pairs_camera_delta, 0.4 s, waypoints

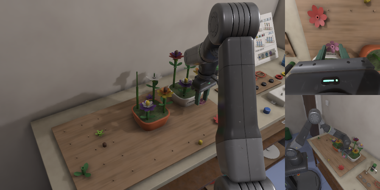R 267 23 1107, 0 80 61, -80 36 -48, 42. Base. Camera 794, 0 -80 -60

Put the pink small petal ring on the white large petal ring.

position x=-95 y=-87 z=-71 rotation rx=-0.1 ry=+0.0 rz=+0.0 grip=-2 | base forward=+0 left=+0 turn_left=+0.0
